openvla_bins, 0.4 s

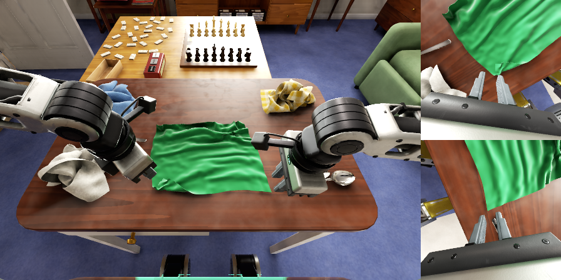R 154 92 429, -9 52 85, 2 -85 53, 22. L -143 63 426, 10 47 88, 70 60 -39, 26. Base. Head 0 54. Camera 1260, 0 -58 -81

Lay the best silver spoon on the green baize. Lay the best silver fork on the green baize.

153 118 128 124 126 114 50 93 92 133 125 151 179 59 128 128 128 128 128
